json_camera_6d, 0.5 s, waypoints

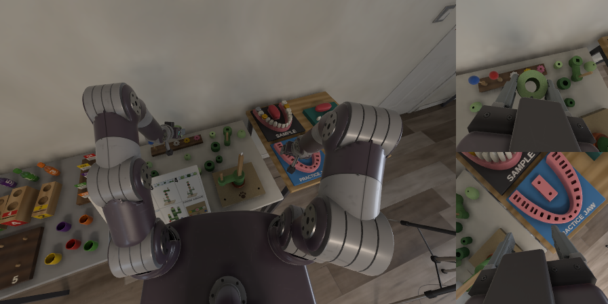R 291 8 776, 13 15 98, 96 23 -16, 78. L -258 -106 862, 6 -18 98, 100 9 -4, 57. Base. Head -4 57. Camera 893, 0 -55 -84
{"right": {"position": [0.291, 0.008, 0.776], "rotation": [0.252, -0.961, 0.116, 0.959, 0.232, -0.164], "gripper": 0.078}, "left": {"position": [-0.258, -0.106, 0.862], "rotation": [0.076, -0.981, -0.179, 0.995, 0.085, -0.043], "gripper": 0.057}, "base": [0.000, 0.000, 0.000], "head": [-0.074, 0.990]}

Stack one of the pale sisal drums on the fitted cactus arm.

{"right": {"position": [0.291, 0.008, 0.776], "rotation": [0.252, -0.961, 0.116, 0.959, 0.232, -0.164], "gripper": 0.078}, "left": {"position": [-0.159, -0.119, 0.795], "rotation": [0.468, -0.842, -0.269, 0.772, 0.538, -0.338], "gripper": 0.047}, "base": [0.000, 0.000, 0.000], "head": [-0.074, 0.990]}
